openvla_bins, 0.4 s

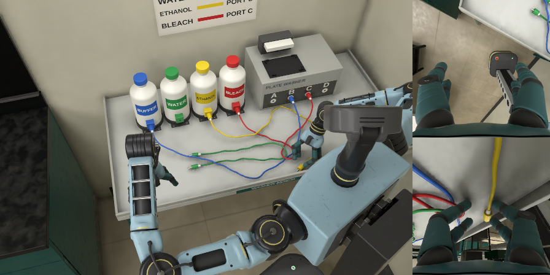R 381 86 1557, -27 81 52, 73 52 -44, 34, tips 19 -24 131, 19 26 132, -19 24 131, -19 -24 131. L -156 157 1158, 4 61 79, 79 -51 35, 112, tips 19 66 131, 19 -66 131, -19 -66 131, -19 66 131. Base. Camera 1325, -4 -61 -79

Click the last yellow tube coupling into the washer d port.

126 127 130 130 116 108 66 128 128 128 128 126 127 128 128 128 128 128 128 128 128 128 128 128 128 255 128 128 128 128 128 128 128 128 128 128 128 128 128 128 128
